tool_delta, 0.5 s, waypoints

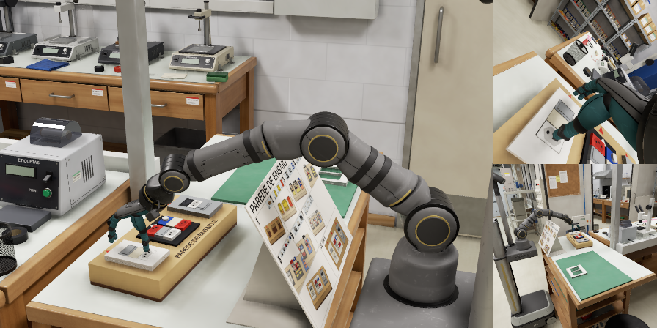R -261 700 1267, -7 100 4, -92 -8 39, 74, tips 13 -4 105, 18 82 106, 3 83 106. Base. Camera 793, 0 38 93, 100 0 0

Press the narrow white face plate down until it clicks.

R500483499508500500500t500500500i500500500m500500500 B500500500
